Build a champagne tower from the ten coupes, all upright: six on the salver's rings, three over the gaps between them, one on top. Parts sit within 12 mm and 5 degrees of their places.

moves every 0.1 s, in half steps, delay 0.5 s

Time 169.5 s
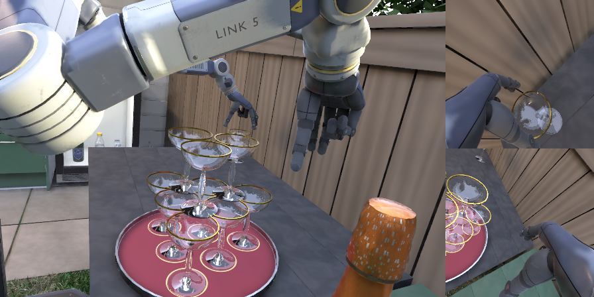C518 R533534357500600500550500586096t515488623i524606624m506606625r490540566l478539559e455517321 L526570551500600500401500486096t515512623i524394624m506394625r490459566l479461559e431524514

L498516498
hold
L498500500
hold
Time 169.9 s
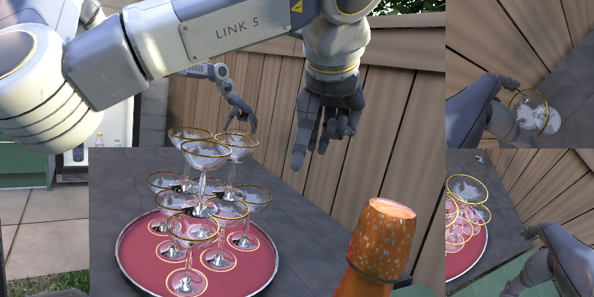C518 R533534357500600500550500586096t515488623i524606624m506606625r490540566l478539559e455517321 L526576551500600500401500486096t515512623i524394624m506394625r490459566l479461559e431524514

hold
Lt500496501i500504501m500504500
L496498500500498500500i500505501
Li500505501m500505500
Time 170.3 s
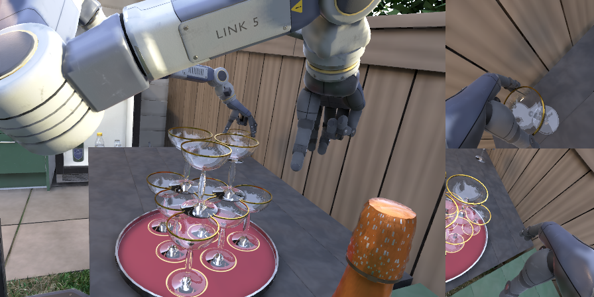C518 R533534357500600500550500586096t515488623i524606624m506606625r490540566l478539559e455517321 L526578551500600500401500486096t515512623i524394624m506394625r490459566l479461559e431524513

Lt500494500i500506500m500505500
L498500500t500494500i500505500m500505500
Lt500494500i500502500m500505500
Lt500501500i500498500m500505500
Lm500505500
Lt500494501i500503501m500501500
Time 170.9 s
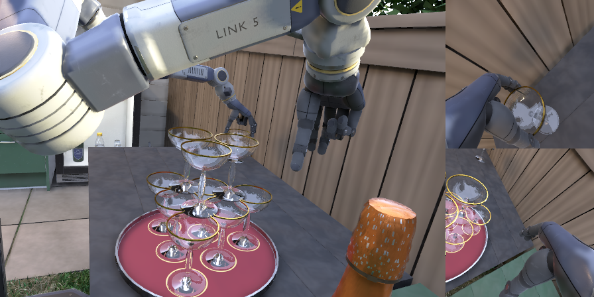C518 R533534357500600500550500586096t515488623i524606624m506606625r490540566l478539559e455517321 L526578551500600500401500485094t515508624i524400625m506399625r490459566l479461559e431524513

Lt500486502i500507501m500501500r500500498l500500499
Lt500480501i499509501m500504500r500500497l500500497
L496494500t500482501i499508501m500507500
L496474496500504500500i499509501m500508500r500500497
L495452488500508500500m500509500r500500497l501499498
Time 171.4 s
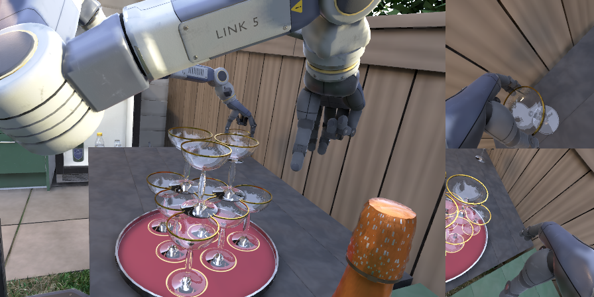C518 R533534357500600500550500586096t515488623i524606624m506606625r490540566l478539559e455517321 L526578551500600500401500485088t515506624i524401625m506405625r490459566l479461559e431524513

L492434464500512498500l501499498
L485426439500514500500t501485501r500500497l500499498
L482424423500516500500
L482426417498518500500m500508500r500500497l500500498
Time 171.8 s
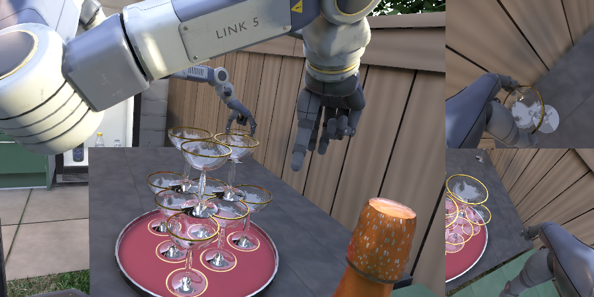C518 R533534357500600500550500586096t515488623i524606624m506606625r490540566l478539559e455517321 L526575550500600500401500487083t515501624i524402625m506404625r490459563l479460556e431524513

L482428413498518502500
L482430413498518502500r500499497l500499498e502502496
L483432411498520500500
L481432411500518500500
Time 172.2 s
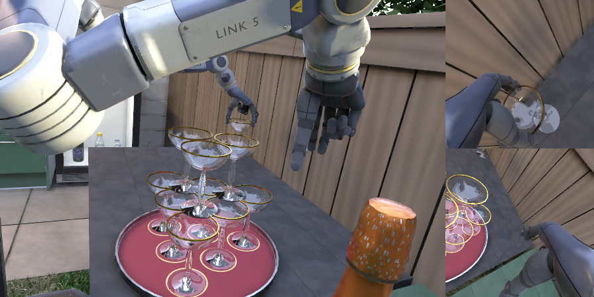C518 R533534357500600500550500586096t515488623i524606624m506606625r490540566l478539559e455517321 L523559537501600501400501498083t515501624i524403625m506404625r490459560l479459554e428528512

L481432409500518502500r499499499l500500499
L483434409498518502500
L483434411498518500500
L481434411498518500500
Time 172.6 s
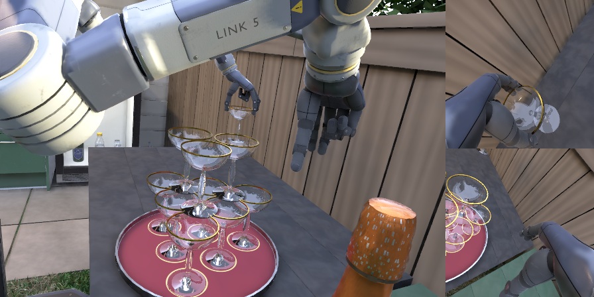C518 R533534357500600500550500586096t515488623i524606624m506606625r490540566l478539559e455517321 L520544518501600501401501512083t515501624i524403625m506404625r490459557l478458552e427530510

L481438409498518502500
L481440407500518502500
L481444405500518500500
L479450401498518500500
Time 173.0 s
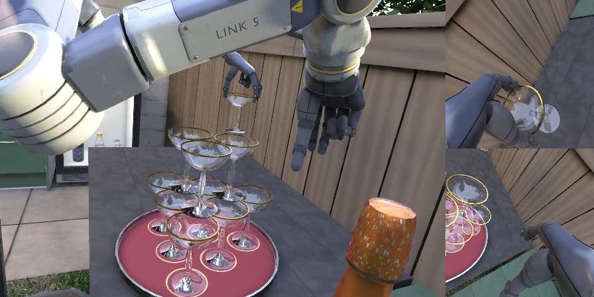C518 R533534357500600500550500586096t515488623i524606624m506606625r490540566l478539559e455517321 L516530498501600501403500525083t515501624i524403625m506404625r490458556l478458551e431528507

L479458401498518500500
L477464399500518500500
L477470397500518500500
L477476395498518500500
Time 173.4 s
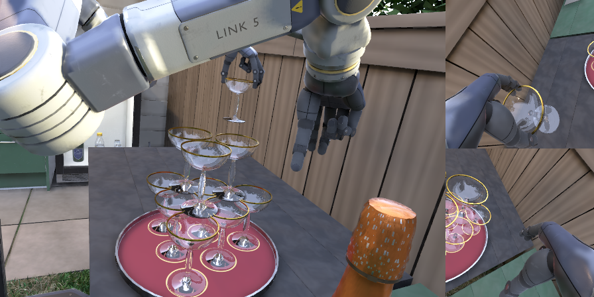C518 R533534357500600500550500586096t515488623i524606624m506606625r490540566l478539559e455517321 L512518477500600501407500538083t515501624i524403625m506404625r490458556l478458551e439524503

L477480393498518500500
L477484393500518500500
L477486393500518500500e522480457
L477490393498518500500
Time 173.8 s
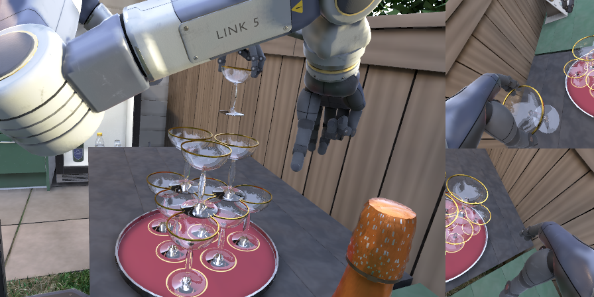C518 R533534357500600500550500586096t515488623i524606624m506606625r490540566l478539559e455517321 L508511454500600501413500550083t515501624i524403625m506404625r490458556l478459551e445520496

L477492393498518500500
L477492393500518500500
L477492395500516498500
L477496401498516498500
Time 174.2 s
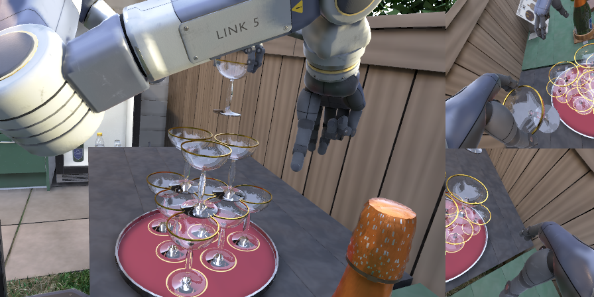C518 R533535357500600500550500586096t515488623i524606624m506606625r490540566l478539559e455517321 L504508433500600501420499560083t515501624i524403625m506404625r490458556l478458551e451516486

L480496419498514500500
L485496441498510500500
L492496470
hold
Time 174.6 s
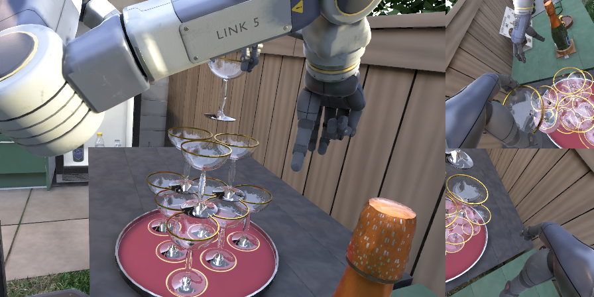C518 R533534357500600500550500586096t515488623i524606624m506606625r490540566l478539559e455517321 L499507407500600501430499571083t515501624i524403625m506404625r490458556l478459551e454511473

L498498502
hold
L496500502
L496512502
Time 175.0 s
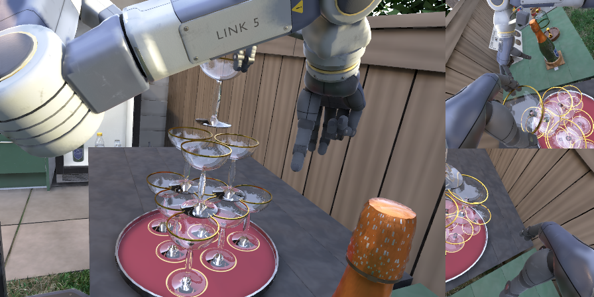C518 R533535357500600500550500586096t515488623i524606624m506606625r490540566l478539559e455517321 L497507396500600500434500575083t515501624i524403625m506404625r490458556l478459551e454508465

L496524504
L494528506
L494526504t499486501r500499499
L496518502
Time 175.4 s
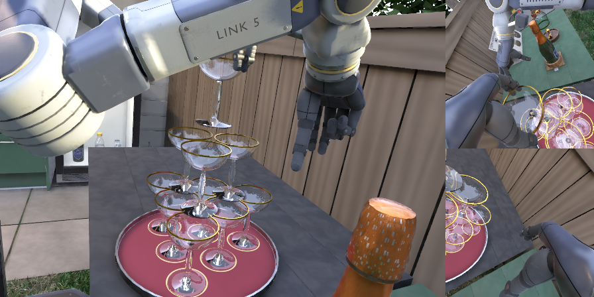C518 R533534357500600500550500586096t515488623i524606624m506606625r490540566l478539559e455517321 L497507396500600500434500575083t515501624i524403625m506404625r490458556l478459551e454509465

L496510502
L498504502
hold
hold
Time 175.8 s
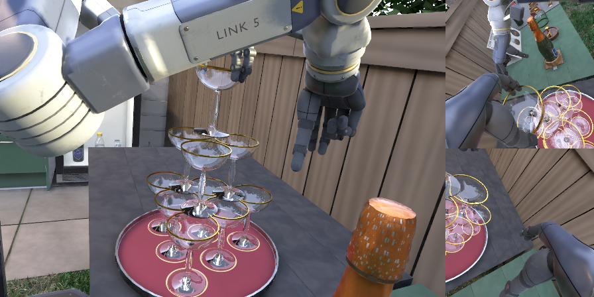C518 R533534357500600500550500586096t515488623i524606624m506606625r490540566l478539559e455517321 L497513396500600500434500575083t515501624i524403625m506404625r490458556l478458551e452513467

hold
Lt501493501i500504501m500504500
Lt500501500i500501500m500501500
Lt500501500i500498500m500498500
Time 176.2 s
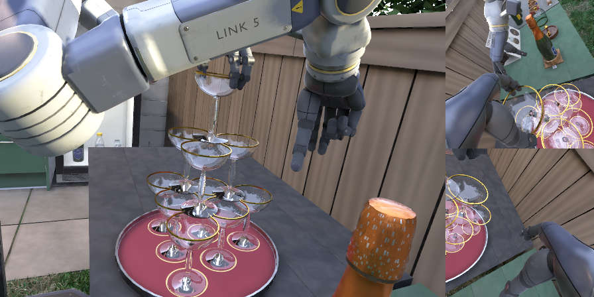C518 R533534357500600500550500586096t515488623i524606624m506606625r490540566l478539559e455517321 L497514396500600500434500575084t515502624i524402625m506404625r490457556l478458551e452514467

L496496502t499502500i500497500m500497500
L496476502t500502500i500496500m500496500
L498456504500498500500t500508499i500494499m500492500r500501502l500501501
L499452516500494500500t501508499m500493500r500502506l501503503
L502458534500490500500r500501504l501502505
L509472567500486500500r500503504
L515486593500482500500r500501505l500500502
L519496605500482500500l500499503
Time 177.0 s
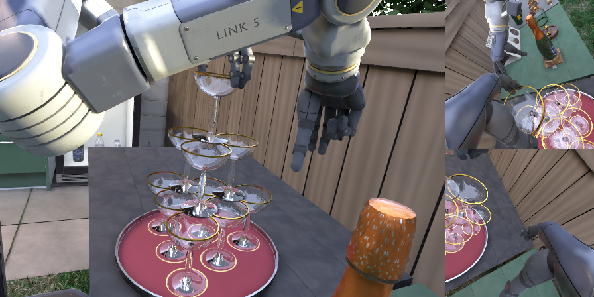C518 R533534357500600500550500586096t515488623i524606624m506606625r490540566l478539559e455517321 L497510397500600500434500575094t514507624i524397625m506399626r490457556l478459551e453511466

L519498607500482500500
L517498607502482500500r500500502l500500503e491508558
L515496601502482500500r500500501e491504556
L512496583500486500500
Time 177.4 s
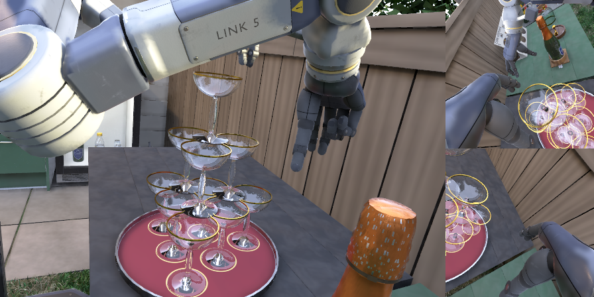C518 R533535357500600500550500586096t515488623i524606624m506606625r490540566l478539559e455517321 L499504407500600500428500569096t515513623i524394624m506394625r490460561l479461555e454510472

L509498561500490500500l501500501
L504500532
L499500510502498500500
hold
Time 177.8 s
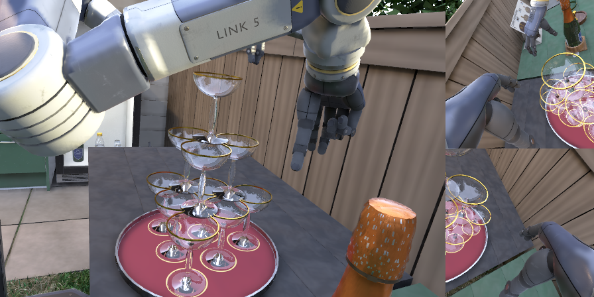C518 R533534357500600500550500586096t515488623i524606624m506606625r490540566l478539559e455517321 L504503430500600500419500558096t515513623i524394624m506394625r490460565l478460559e452512485

hold
hold
hold
hold
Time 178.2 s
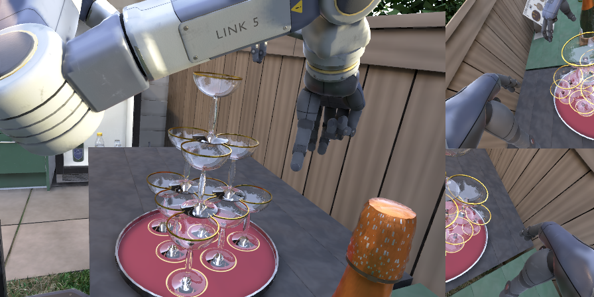C518 R533534357500600500550500586096t515488623i524606624m506606625r490540566l478539559e455517321 L506503441500600500415500553096t515513623i524394624m506394625r490460566l479461560e451513488

hold
hold
hold
hold
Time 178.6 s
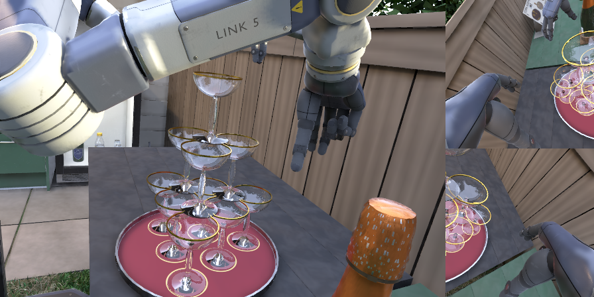C518 R533534357500600500550500586096t515488623i524606624m506606625r490540566l478539559e455517321 L506503441500600500415500553096t515513623i524394624m506394625r490460566l479461560e451513488

hold
hold
hold
hold
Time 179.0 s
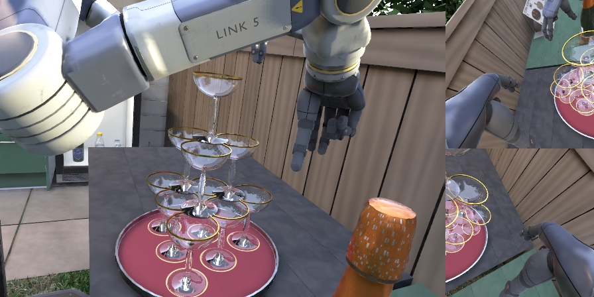C518 R533534357500600500550500586096t515488623i524606624m506606625r490540566l478539559e455517321 L506503441500600500415500553096t515513623i524394624m506394625r490460566l479461560e451513488

hold
hold
hold
hold
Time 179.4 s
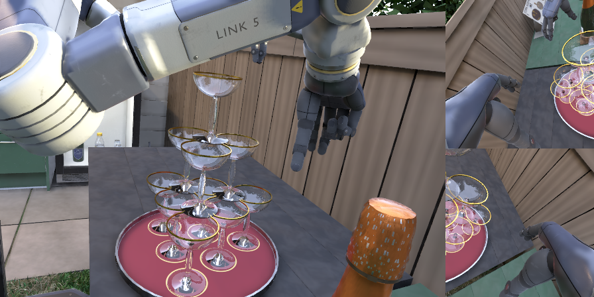C518 R533534357500600500550500586096t515488623i524606624m506606625r490540566l478539559e455517321 L506503441500600500415500553096t515513623i524394624m506394625r490460566l479461560e451513488

done
